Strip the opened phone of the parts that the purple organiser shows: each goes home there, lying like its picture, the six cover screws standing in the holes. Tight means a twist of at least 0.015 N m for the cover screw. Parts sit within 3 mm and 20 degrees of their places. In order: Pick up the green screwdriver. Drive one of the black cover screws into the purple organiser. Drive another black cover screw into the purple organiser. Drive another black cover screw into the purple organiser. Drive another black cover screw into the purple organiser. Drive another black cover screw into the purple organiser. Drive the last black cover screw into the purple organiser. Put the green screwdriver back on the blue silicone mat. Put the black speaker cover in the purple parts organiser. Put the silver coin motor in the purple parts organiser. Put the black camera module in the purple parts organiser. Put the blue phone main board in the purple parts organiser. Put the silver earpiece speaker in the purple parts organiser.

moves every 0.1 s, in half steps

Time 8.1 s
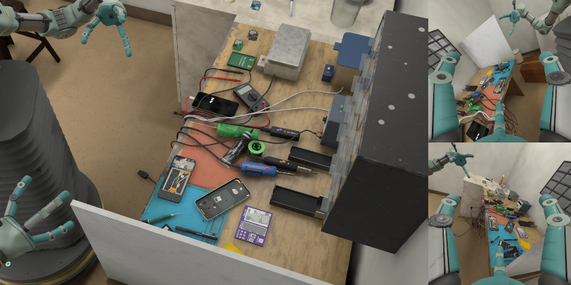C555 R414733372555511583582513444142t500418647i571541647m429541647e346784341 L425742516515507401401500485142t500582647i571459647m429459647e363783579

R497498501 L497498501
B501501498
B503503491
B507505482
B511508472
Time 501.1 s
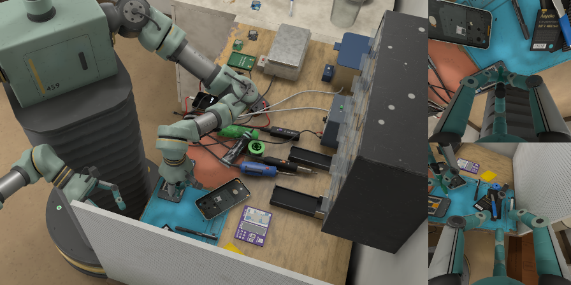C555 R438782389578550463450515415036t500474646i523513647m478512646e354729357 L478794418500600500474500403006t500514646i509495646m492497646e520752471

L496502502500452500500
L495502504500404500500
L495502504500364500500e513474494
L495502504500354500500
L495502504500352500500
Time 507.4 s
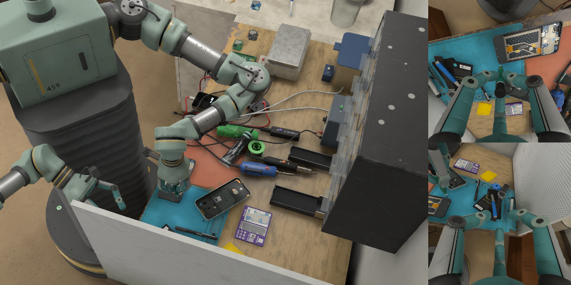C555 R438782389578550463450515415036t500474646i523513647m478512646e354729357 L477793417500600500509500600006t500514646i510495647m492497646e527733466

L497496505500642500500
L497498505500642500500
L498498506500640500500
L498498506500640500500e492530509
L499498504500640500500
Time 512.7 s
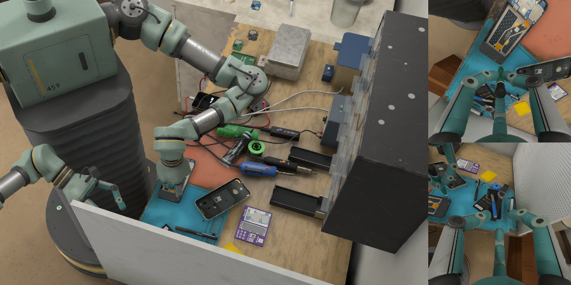C555 R438782389578550463450515415036t500474646i523513647m478512646e354729357 L476794417500600500565500576007t500514646i510495647m492497646e526737467

hold
hold
L499496502
L499494502
hold
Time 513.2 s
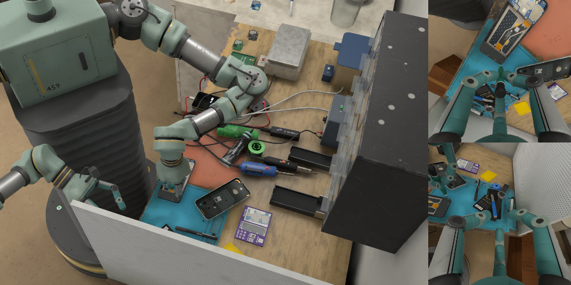C555 R438782389578550463450515415036t500474646i523513647m478512646e354729357 L476794417500600500565500576007t500514646i510495647m492497646e526737467

L499492502
L499492502
L499492502
L499492502
L499492502
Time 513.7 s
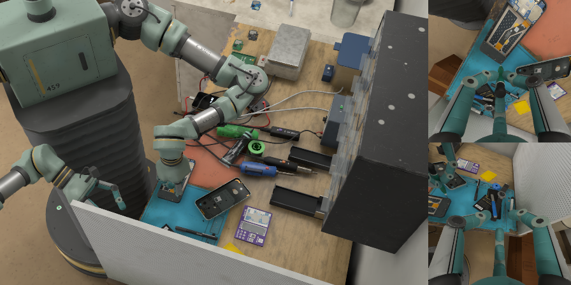C555 R438782389578550463450515415036t500474646i523513647m478512646e354729357 L476793417501600500565500576007t500514646i510495647m492497646e526736466

L499492502
hold
hold
hold
hold
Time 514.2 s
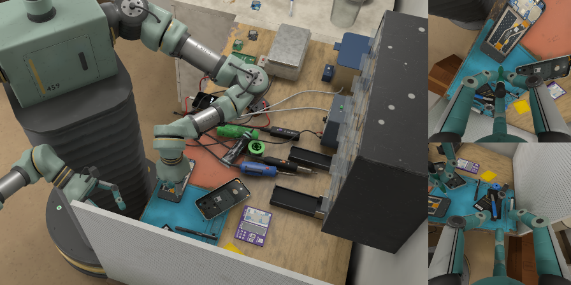C555 R438782389578550463450515415036t500474646i523513647m478512646e354729357 L476792417501600500565500576007t500514646i510495647m492497646e526736466

hold
hold
hold
hold
hold
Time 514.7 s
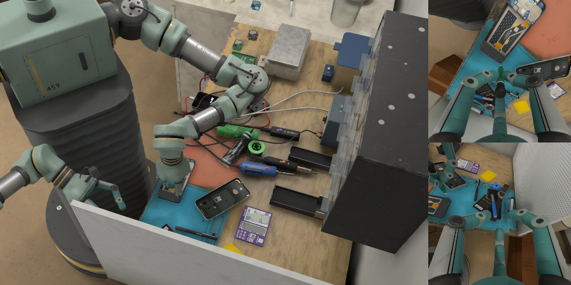C555 R438782389578550463450515415036t500474646i523513647m478512646e354729357 L476792417500600500565500576007t500514646i510495647m492497646e526736466

L499482502500454500500
L501470498500408500500
L508460495500370500500e513450492
L515466491499362502500t500470480i475520479m523520480e511454498
L531476485499360502500t500467477i472521475m526521476e511462505
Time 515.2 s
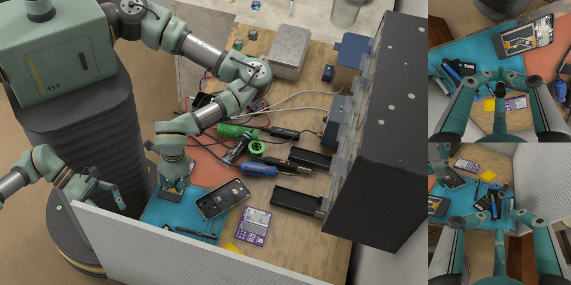C555 R438782389578550463450515415036t500474646i523513647m478512646e354729357 L477787417500600500510500600006t500514646i510495647m492497646e528729465

L545486479500360500500t500466475i469523470m529523471e510466507
L555494474500360500500t500467476e509472508
L558496473500360500500e507474507
L560498474498360499500e508476510
L560496474498360499500e506476506
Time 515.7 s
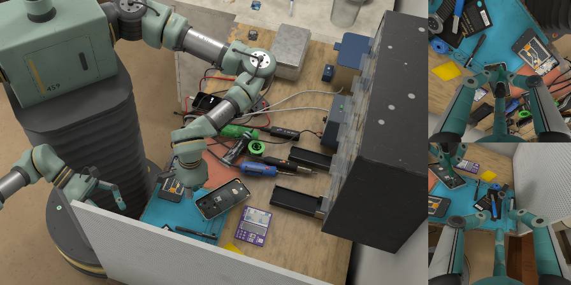C555 R438782389578550463450515415036t500474646i523513647m478512646e354729357 L490786411500600500414500551006t500514646i510495647m492497646e530722467

L558496473500362500500e505476503
L555496474500366500500e503480499
L544498481500394500500
L530498486498424499500
L517498492500448500500e499462487
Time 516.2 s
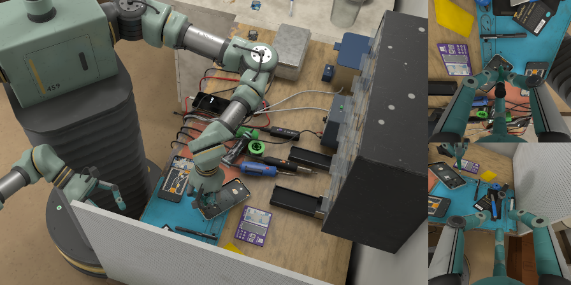C555 R438782389578550463450515415036t500474646i523513647m478512646e354729357 L500786406500600500404500473006t500514646i510495647m492497646e531718468

L513496492500458500500t500471481i475520478m523520479e496414473
L510496492500460500500t500474484i479518482m519518483e486370460
L514496493498460499500e472354451
L516498494500456500500t499473483e458360444
L522496493500448500500t499471481e438364431
